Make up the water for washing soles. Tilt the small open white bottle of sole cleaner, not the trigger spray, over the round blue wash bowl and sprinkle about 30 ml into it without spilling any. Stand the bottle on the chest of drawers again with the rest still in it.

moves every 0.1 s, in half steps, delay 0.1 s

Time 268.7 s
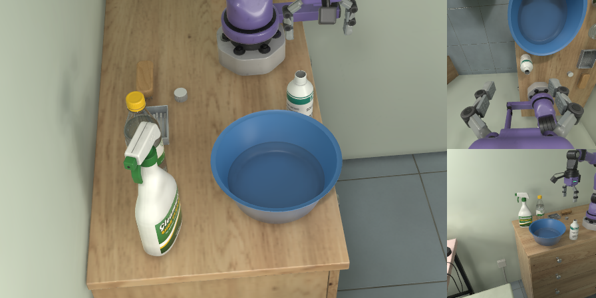C550 R528698481500600500400500493082

hold
R497516499500510500500
R495540498497524499500
R487562498499536498500
R482576501500546496500
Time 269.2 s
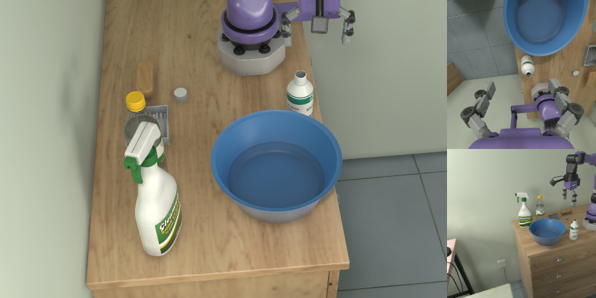C550 R526706481500600499400501510082

R478580506505550493500
R476574514513552486500
R477564520521550479500
R478546526526546476500
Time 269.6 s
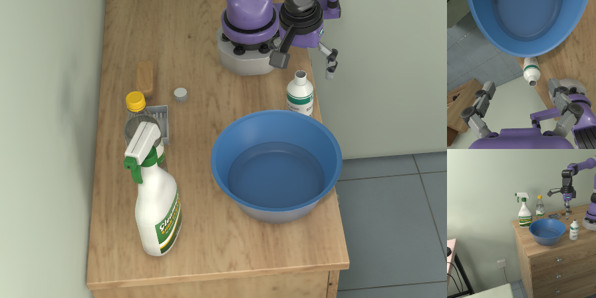C550 R521723483511599506412507547082

R480532530529544474500
R483524530532542475500
R484520529533538477500
R487518526531532478500
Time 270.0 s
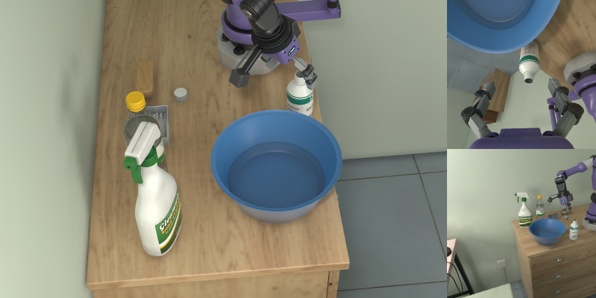C550 R517729490534592521433508574082

R491516521529526482500
R496518518524516486500
R501516513517506490500
R501508506
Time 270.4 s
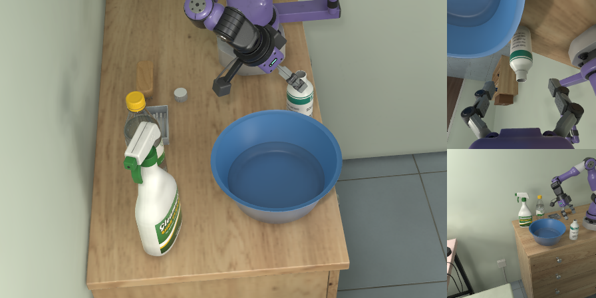C550 R516733494548582531444501583082

R501502502
hold
hold
R506518499500492500500
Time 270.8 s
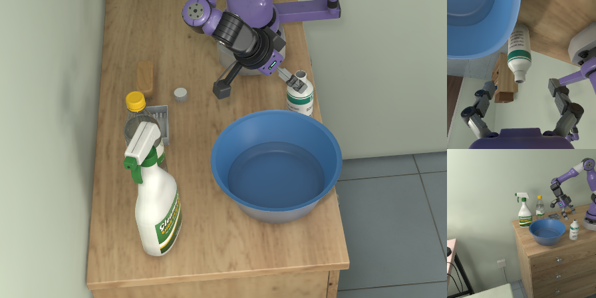C550 R516733494548582532444500583082

R512534500500484500500
R513534502500476500500
R511530503500472500500
R512530505498468501500
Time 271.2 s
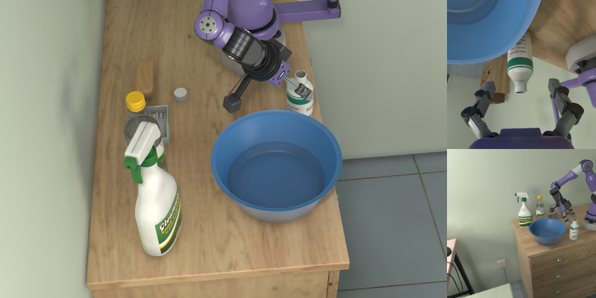C550 R519740494542582540431500573082

R513532507498470501500
R512534509500478500500
R514534513500488500500
R511526512
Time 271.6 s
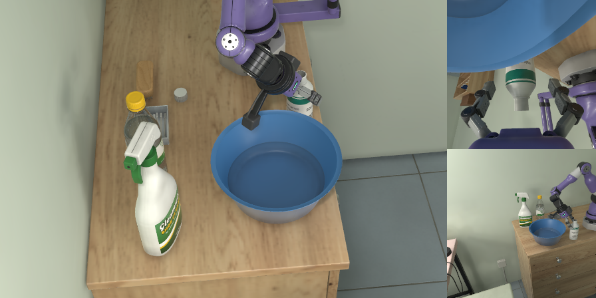C550 R522748496534582546420500559082

R507518508
R502508503
R501502502
hold
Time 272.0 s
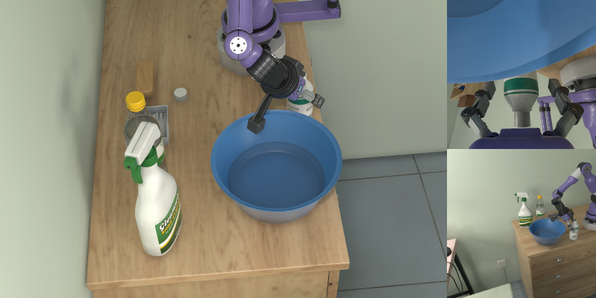C550 R523750498534582546420500559082

R500500500500500500463
hold
hold
hold
hold
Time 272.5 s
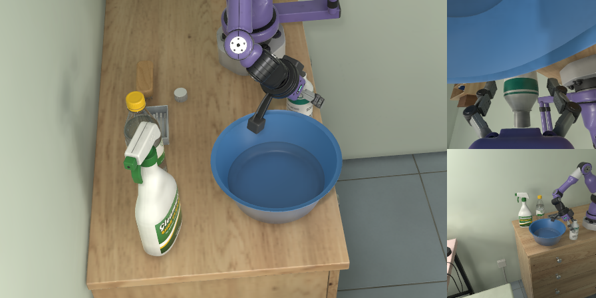C550 R523750498534582546420500559063

hold
R500498500
R502488499
R502478499500500500495
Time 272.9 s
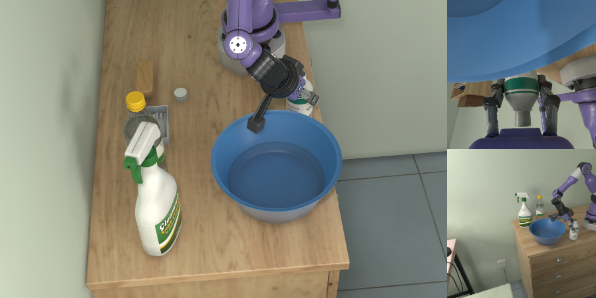C550 R523750497534582546420500559049

R500472500
R498472501
R500484500
R500496500
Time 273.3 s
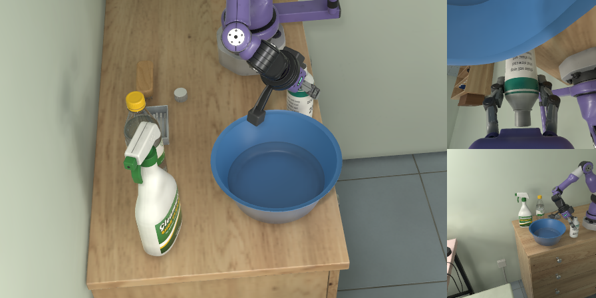C550 R523744497534582546420500559049

hold
hold
hold
hold
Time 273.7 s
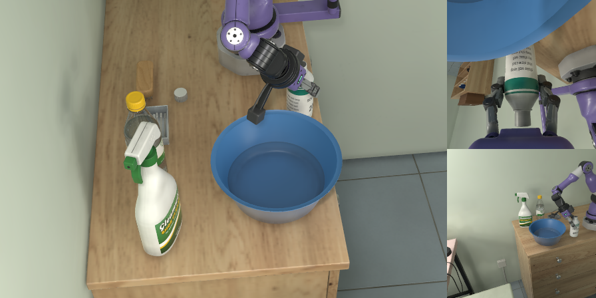C550 R523744497534582546420500559049

R508480498491498496500
R518458495482496492500
R526448493474498487500
R531448490469500481500
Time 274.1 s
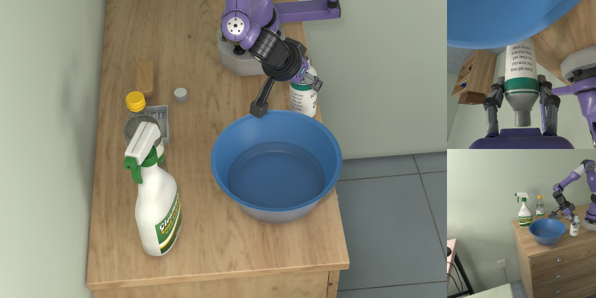C550 R525738497537585539419509558049

R531452482463502479500
R528456475461506480500
R519462464461512480500
R507472450461516483500
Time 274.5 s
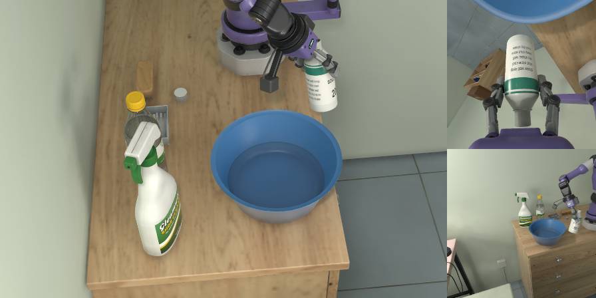C550 R532727492550585513424537554049

R491484434464522488500
R475494418465526490500
R461502402466526492500
R453510391467528493500
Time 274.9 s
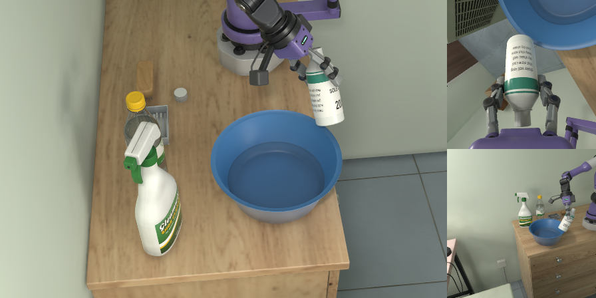C550 R529724476558579481437558552049

R445516386466528496500
R442518388465526499500
R443518394462526501500
R447518406460524502500
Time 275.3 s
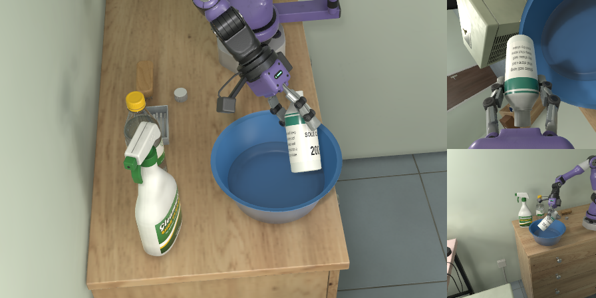C550 R517728452554569451449573546049

R457516428463518503500
R472514454468512504500
R485512477472508504500
R493510492478504501500
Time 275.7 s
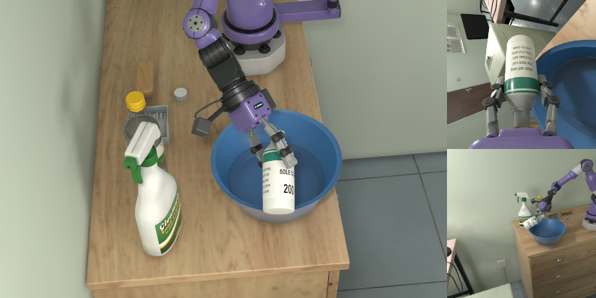C550 R509731438545553429452582531049

R499508498484500500500
R500504500489500501500
hold
hold
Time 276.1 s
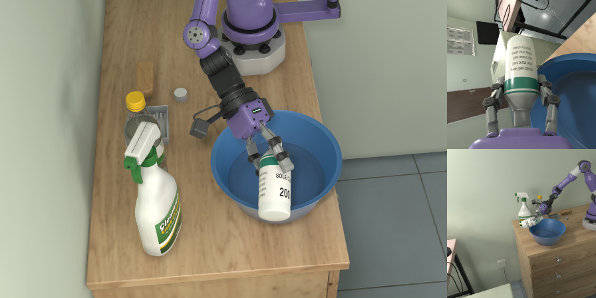C550 R509732438544545422451585522049

hold
hold
hold
hold
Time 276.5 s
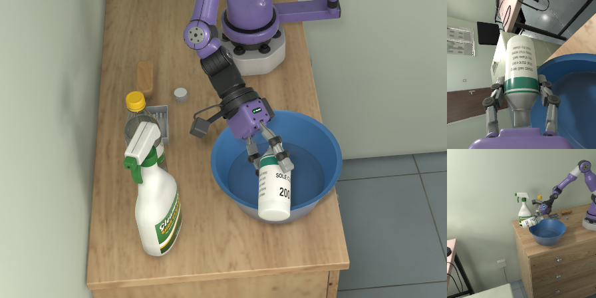C550 R509732438544545423451585522049

hold
hold
hold
hold
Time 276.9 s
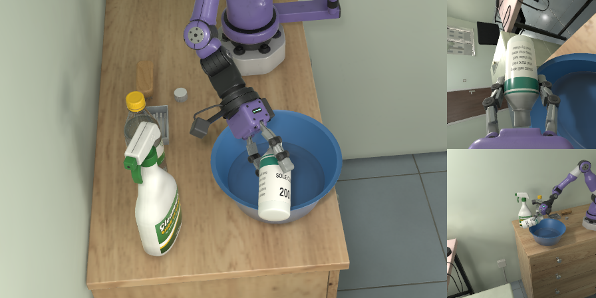C550 R509732438544546423451585522049

R502500499487498501500
R503500501473498501500
R501498502470500500500
R498496501471500502500
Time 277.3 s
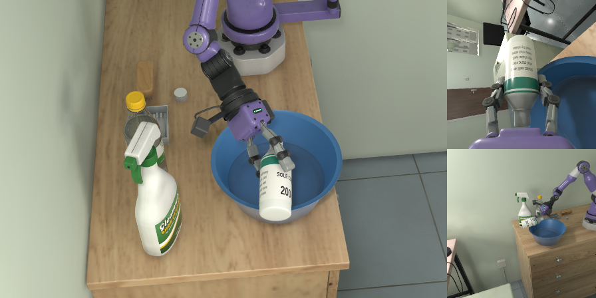C550 R509732438544536418451586511049

R499496503471500502500
R499496503473500501500
R499496503484500500500
R500498500
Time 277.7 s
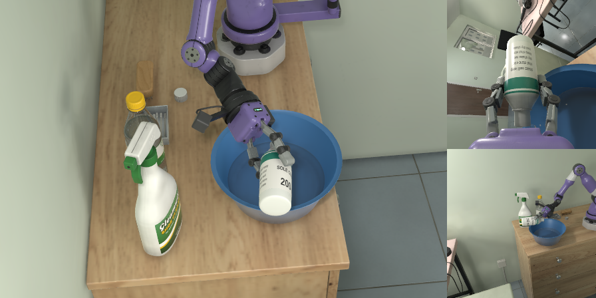C550 R509731438544519412450586494049

hold
hold
hold
hold
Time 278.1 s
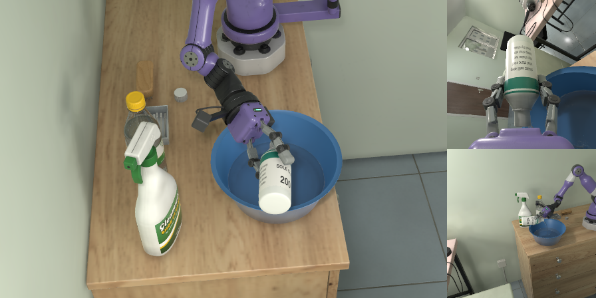C550 R509731438544518412450586493049

hold
hold
hold
hold
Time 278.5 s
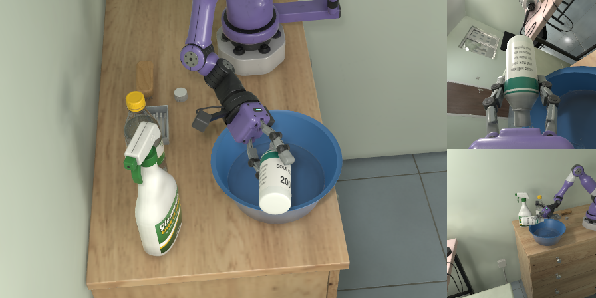C550 R509731438544518412450586493049

hold
hold
hold
hold
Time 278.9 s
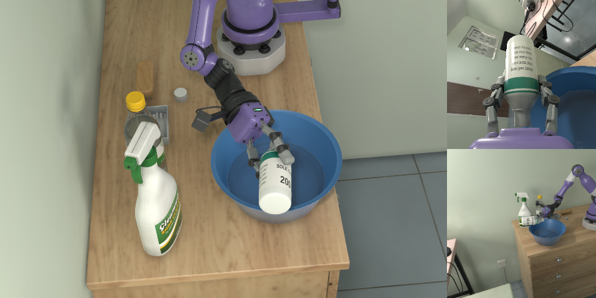C550 R509731438544518412450586493049

hold
hold
hold
R500500500503500501500
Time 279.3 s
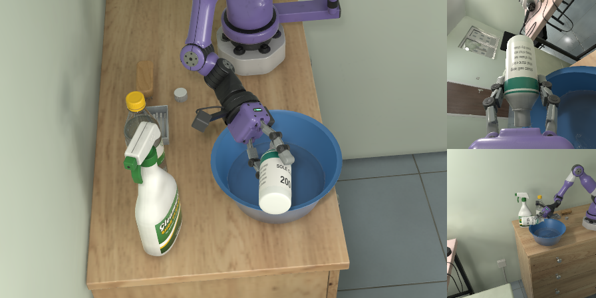C550 R509731438544518412450586493049

R502502499513500499500
R501504497529500498500
R498504497536500498500
R499502498534500499500
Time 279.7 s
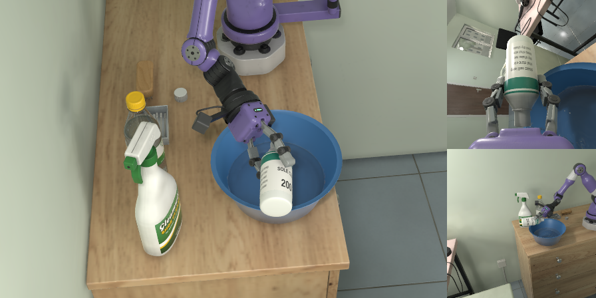C550 R509732438544531416451587506049

R500500500527502499500
R500500500518502499500
R500500500
hold
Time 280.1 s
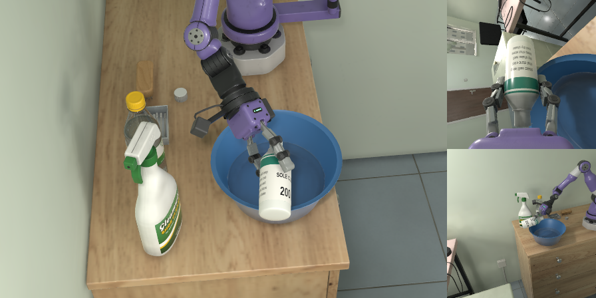C550 R509732438544545422451585521049

hold
hold
hold
hold
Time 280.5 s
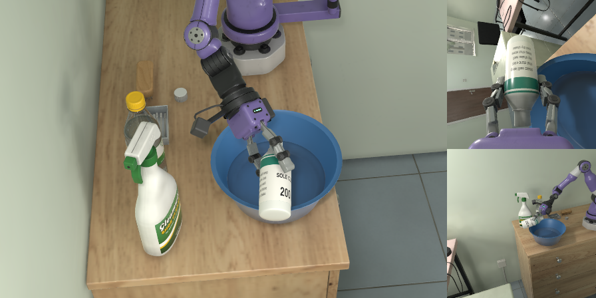C550 R509732438544545422451585521049

hold
hold
hold
hold
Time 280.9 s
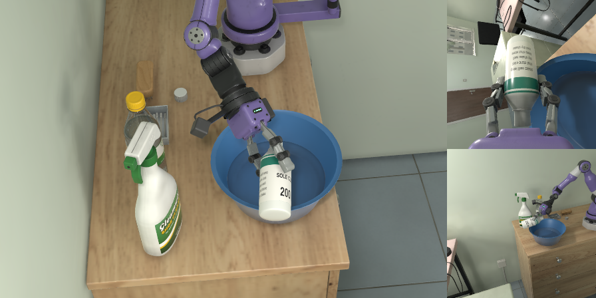C550 R509732438544545422451585521049

hold
hold
hold
hold
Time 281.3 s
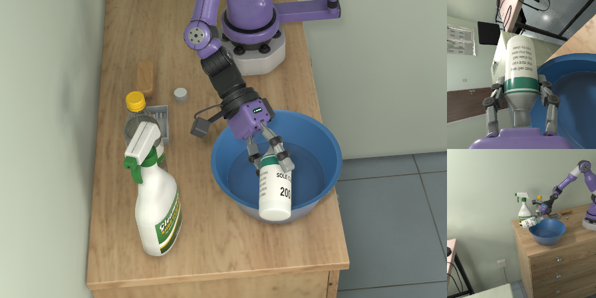C550 R509732438544545422451585521049

hold
hold
hold
hold
